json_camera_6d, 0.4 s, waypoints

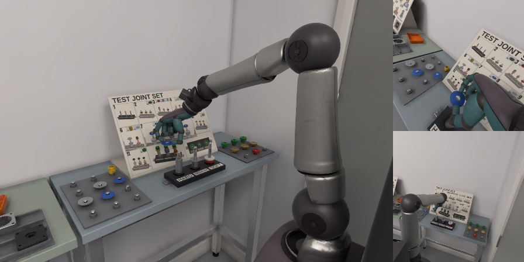R -99 45 846, -16 98 9, -88 -18 44, 20, tips 17 22 107, 17 70 108, 6 45 65, -10 42 57, -22 41 52. Base. Camera 428, 3 -95 -32
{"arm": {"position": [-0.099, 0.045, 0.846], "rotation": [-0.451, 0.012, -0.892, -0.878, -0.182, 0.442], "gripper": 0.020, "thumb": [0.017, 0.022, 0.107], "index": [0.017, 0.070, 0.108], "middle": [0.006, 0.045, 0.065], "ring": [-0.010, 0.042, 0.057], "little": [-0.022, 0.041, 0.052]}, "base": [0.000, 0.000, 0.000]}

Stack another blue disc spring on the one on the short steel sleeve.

{"arm": {"position": [-0.007, 0.048, 0.895], "rotation": [-0.482, 0.006, -0.876, -0.862, -0.183, 0.472], "gripper": 0.005, "thumb": [0.017, 0.025, 0.106], "index": [0.018, 0.065, 0.106], "middle": [0.006, 0.045, 0.065], "ring": [-0.011, 0.042, 0.057], "little": [-0.021, 0.041, 0.052]}, "base": [0.000, 0.000, 0.000]}
